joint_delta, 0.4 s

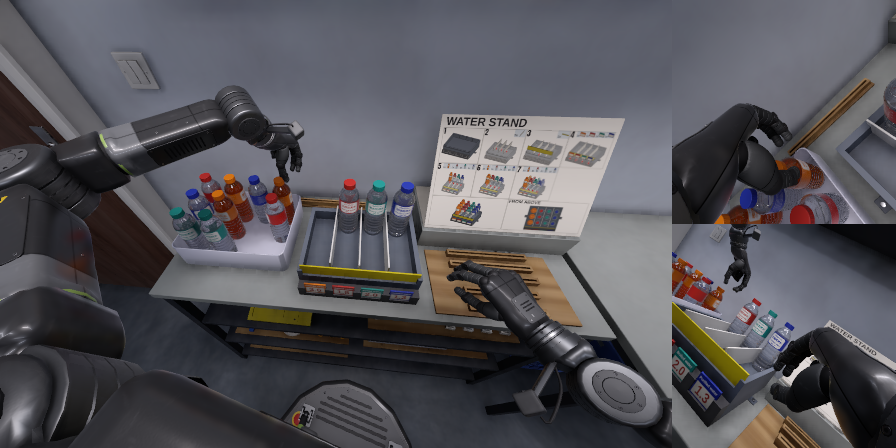R joints 55 76 -88 135 -54 -23 117, 386 -132 151, 51 48 -71, 52 48 70, 16, tips 15 31 124, 24 62 126, 6 62 126, -10 40 66, -21 39 60. L joints 97 62 -89 99 69 -65 42, 553 319 218, 0 0 -100, -100 1 0, 36, tips 15 -21 124, 24 -72 126, 6 -72 125, -10 -41 66, -21 -39 59. Torso joints 278. Base. Head 19 45. Camera 94 26 587, 63 23 -74, 32 -95 -2

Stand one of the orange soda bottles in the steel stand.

R500500500500500500500501t500500500i500500500m500500500r500499500l500500500 L482533505470492511491501t500500500i500501500m500499500r500500500l500501499 B500500500
